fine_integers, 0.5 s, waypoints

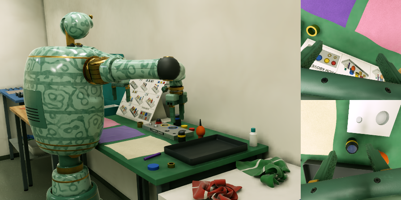R 374 -372 961, 0 0 -100, 99 13 0, 60. L 431 108 1004, 1 -1 -100, 0 100 -1, 110. Base. Camera -801 -1448 1336, 67 72 -17, 72 -69 -5
37386,-37211,96092,-20756,-23544,-62,5974,43059,10795,100394,12,31350,-97,11000,0,0,0

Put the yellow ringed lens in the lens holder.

36209,-39591,95583,-20766,-23545,12,5974,43070,10805,100410,12,31346,-86,11000,20,13,0
